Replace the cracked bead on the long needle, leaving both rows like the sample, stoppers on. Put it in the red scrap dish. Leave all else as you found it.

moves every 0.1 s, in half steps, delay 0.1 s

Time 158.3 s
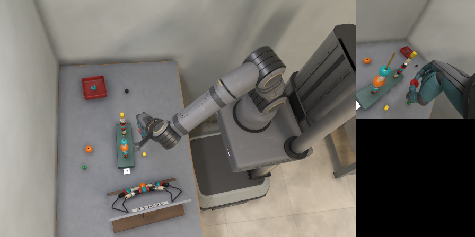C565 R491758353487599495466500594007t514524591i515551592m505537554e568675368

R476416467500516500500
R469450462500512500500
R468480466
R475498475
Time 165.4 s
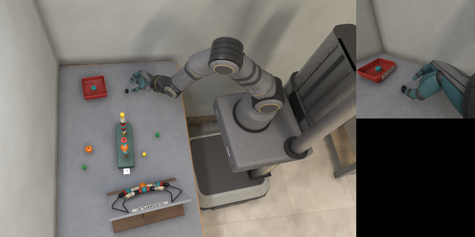C565 R479793415435574484476500597016t513519604i513559605m505537562e546689383

R471538490
R483532494
R494518497
hold
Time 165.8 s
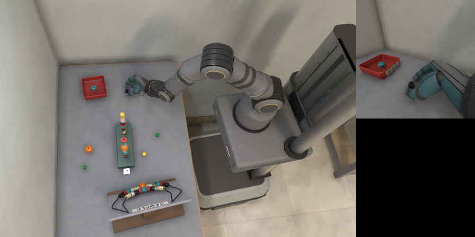C565 R475799413435574484476500597016t513519604i513559605m505537562e542694382

hold
hold
Rt500505500i500495500
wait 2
Rt500504500i500495500
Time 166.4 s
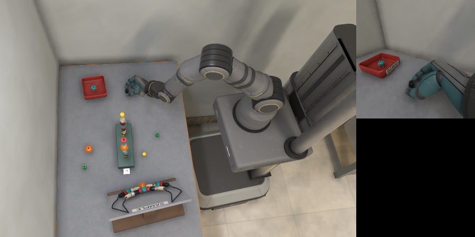C565 R475799413435574484476500597012t513522604i513556605m505537562e541694382

Rt500504500i500495500
Ri500495500
Rt500504500i501494500
Rt500503499i501496499
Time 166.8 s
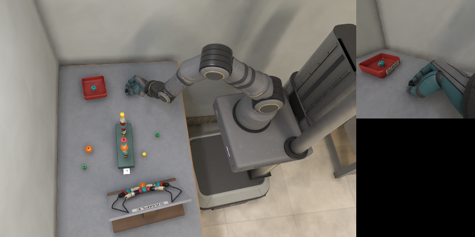C565 R475799413435574484476500597006t513526605i513552606m505537562e541694382

Rt500507498i501493497m500500498
Rt501511496i502490495m500500497
R500494502i501490496
R500482502t501511497m500500497
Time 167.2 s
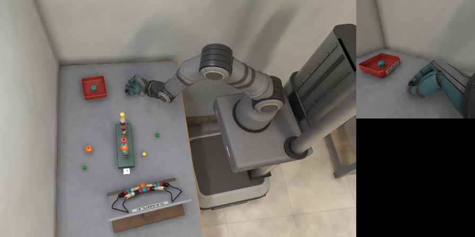C565 R475799413435574484476500597004t513527604i514550605m505537560e542694382

R500458498i501490497m500500497
R499430490
R502410472i502489497m500500497
R503402448
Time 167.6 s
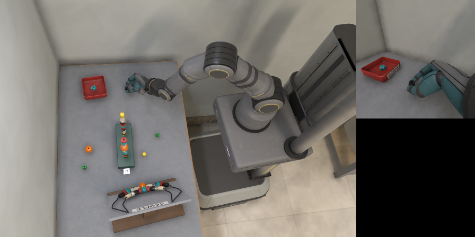C565 R475791412435574484476500597004t513527604i513550605m506537557e548687380

R504404424
R504408410m500500498
R504412406
R504414404
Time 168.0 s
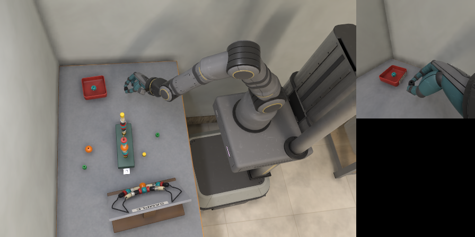C565 R476774399435574484476500597004t513527604i514550606m506537555e562678373

R504416404m500500498
R504416404
R504416404
R506414404
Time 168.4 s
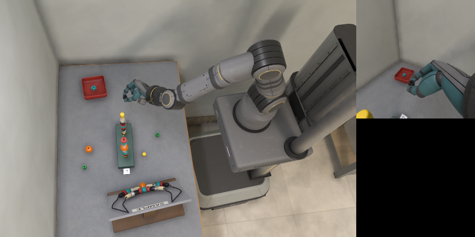C565 R476759382435574484476500597004t513527604i514550606m506537553e573673373

R506414404
R504414404
R505422400
R506432394
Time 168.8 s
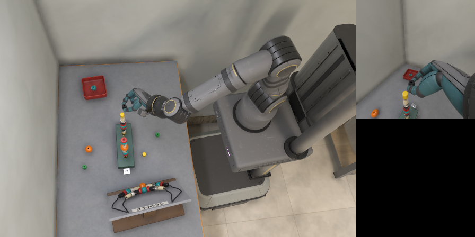C565 R478744365435574484476500597004t513527604i514550606m506537553e579671373

R505450396t502511497
R504472404
R502498426
R502516454
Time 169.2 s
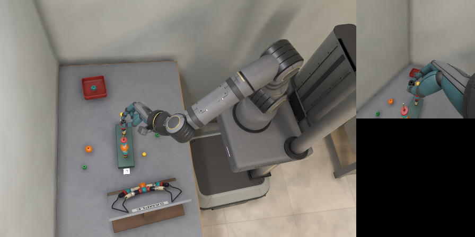C565 R479736349435575484476500597004t513527604i514550606m506537553e578672370

R499520480
hold
hold
R500500502
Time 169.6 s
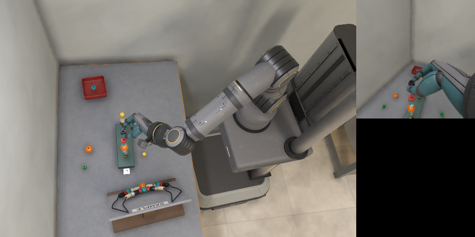C565 R479739343435574484476500597004t513527604i514550606m506537553e575673367

R500500502
hold
R500504502
R500514502
R500520500
R500522500
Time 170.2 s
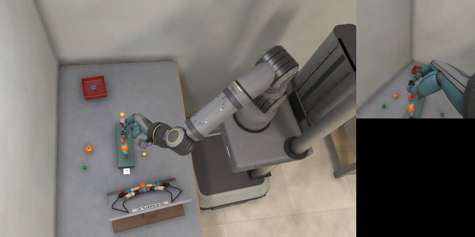C565 R479739343435574484476500597004t513527604i514550606m506537553e575673367

R500528500
R500540502t503510497
R498548502
R498546502
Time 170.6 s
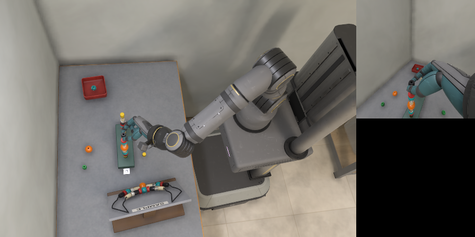C565 R479746343435574484476500597004t514527604i514550606m506537553e573675364

R500532502
R500518502
hold
hold
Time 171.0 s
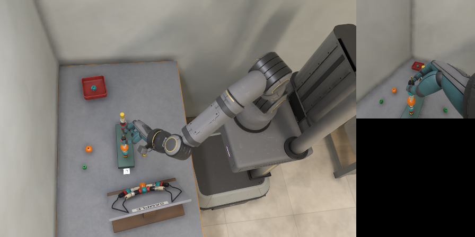C565 R479751343435574484476500597004t515527604i514550606m506537553e571675363

hold
Rt500508497i501492497
R498500500t500503499i500497499
Rt500499500i500501500
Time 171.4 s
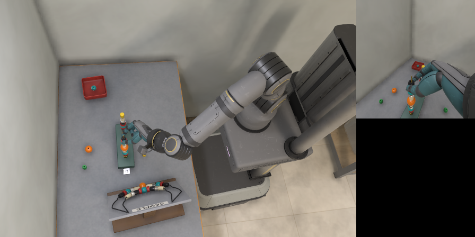C565 R479751343435574484476500597004t515527604i514550606m506537553e571675363

Rt500499500i500501500
R500500502t500498500i500502500
R502500502t500497500i500502500
R511496506t500494500i500507500m500500501
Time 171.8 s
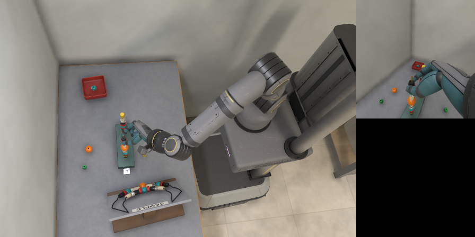C565 R479751343435574484476500597007t514525604i513552606m506537553e571676363

R525492507t499495500m500498503
R545488512t499497500m500498506
R560492516t499499500m500499506
R558516516i499500500m500500505
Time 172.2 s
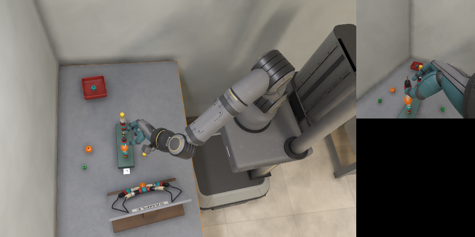C565 R483750344435574484476500597014t514520604i513558606m506536556e574674365

R547548514t499500500m500501504
R535588511
R529612508
R527624508e457534440
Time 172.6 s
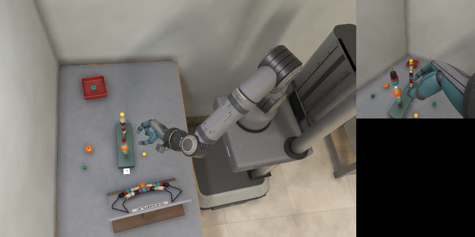C565 R493759346435574484476500597015t513520604i512559606m506536561e575674364

R525626507
R519622507
R512618504
R500606502
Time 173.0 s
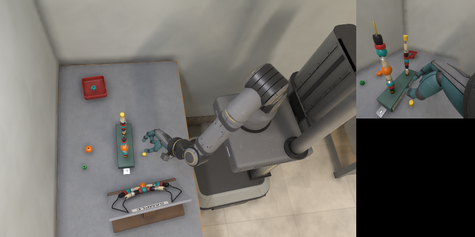C565 R497781347435574484476500597015t513520604i512559606m506536562e566683352

R492592499
R492570499
R496548501
R498526502
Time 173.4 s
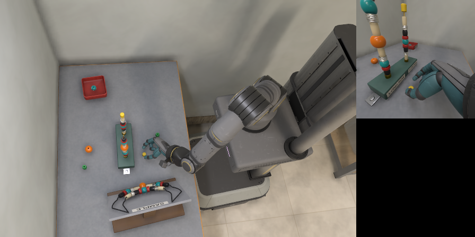C565 R496797347435574484476500597015t513520604i512559606m506536562e560692344

hold
hold
hold
R500498500t500503500i500495500
Rt500505500i500493500
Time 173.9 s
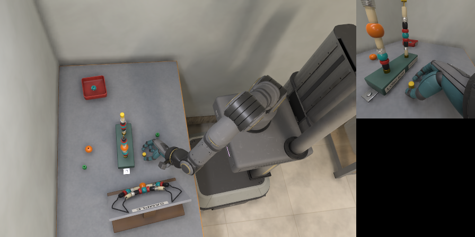C565 R496799347435574484476500597015t513520604i512558606m506536562e559693344

hold
Rt500504500i501493500
Rt500504500i501493500
Rt500504500i501493500
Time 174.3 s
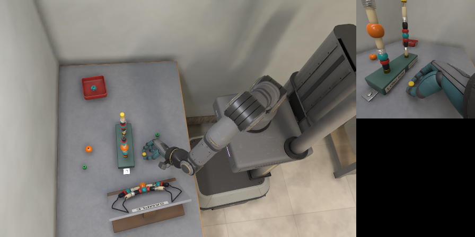C565 R496799347435574484476500597007t513525604i513552606m506536562e559693344

Rt500501500i501495499
Rt500505498i501494497
Rt501509497i502490496m500500498
Rt501513496i502490496m500500497
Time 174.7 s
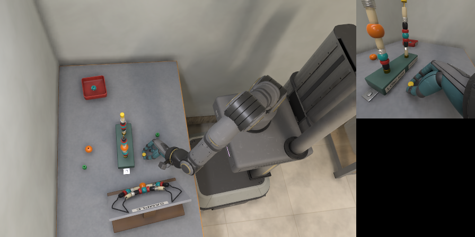C565 R496799347435574484476500597004t513525605i514547606m506536562e559693344

R498498502
R498488502i501489496m500500497
R500472502m500500497
R500444502t502511497
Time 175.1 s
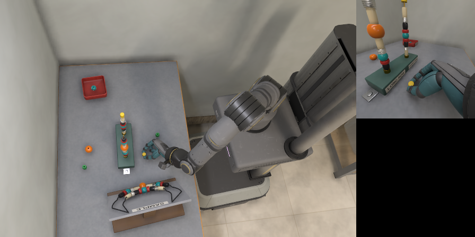C565 R496799347435574484476500597003t512526604i514547606m506536559e559693344

R498420502
R494396499m500500497
R492382499
R490376499
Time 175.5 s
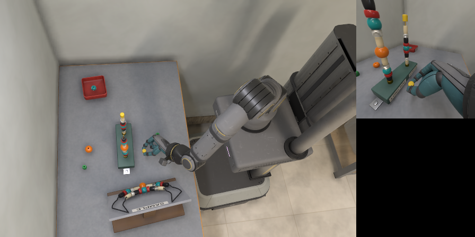C565 R496786347435574484476500597003t513526604i513547605m506537556e564684351

R488374498
R486374498m500501499
R486374498
R486376498
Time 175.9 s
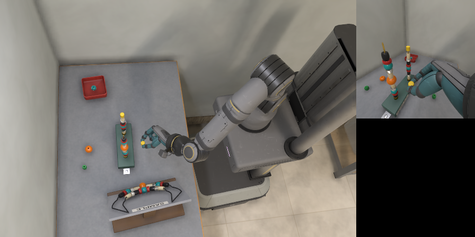C565 R494764346435574484476500597003t513526604i513547605m506537554e574675363

R484378496
R469392494
R453410490
R435444488
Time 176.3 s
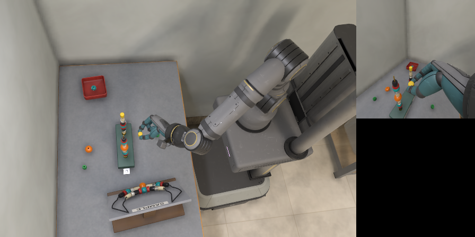C565 R490741345435574484476500597004t513526604i513547605m506538553e582671371

R431476487
R447504491
R469518494
R488516498
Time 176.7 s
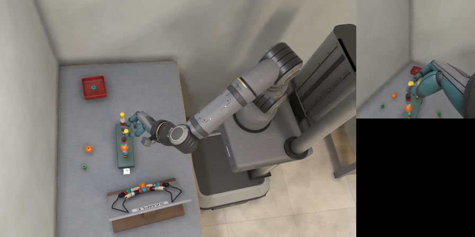C565 R480737343435575484476500597004t513526604i513547605m506538553e577672368

hold
hold
hold
R500502502
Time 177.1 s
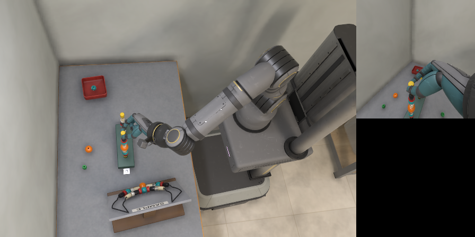C565 R479739343435574484476500597004t513526604i513547605m506538553e575673367

R500506502
R500510502
R500512502
R499514504
R499512504
